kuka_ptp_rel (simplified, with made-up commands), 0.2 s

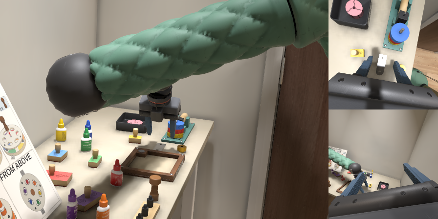R joints 11 23 -2 136 63 -57 143, 656 -156 408, 65 76 -7, 72 -59 37, 110. L joints 57 45 -82 109 -121 59 10, 718 97 50, 23 -34 -91, -83 -56 0, 59. Torso joints 842. Base. Camera -376 1158 580, 69 -67 -29, -68 -73 7

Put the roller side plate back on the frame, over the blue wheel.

L: PTP_REL {A1 -0.99, A2 -0.32, A3 -0.33, A4 -0.85, A5 -1.39, A6 -0.93, A7 -0.12}
L: GRIP(39.6)
